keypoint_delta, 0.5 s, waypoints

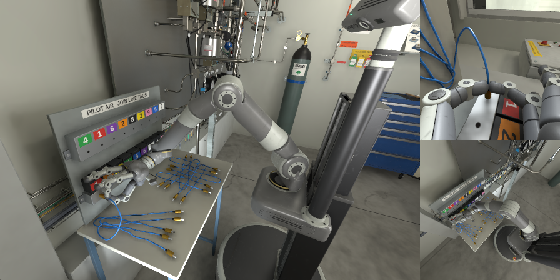R -334 502 504, -52 26 -81, -10 -96 -25, 0, tips 0 -15 158, 30 98 175, 0 7 161, -30 95 176. Camera 1353, 3 45 89, 100 -6 0

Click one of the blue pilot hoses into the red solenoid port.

R492498511497503503496494501t500517489i500497501m500473480r500500500
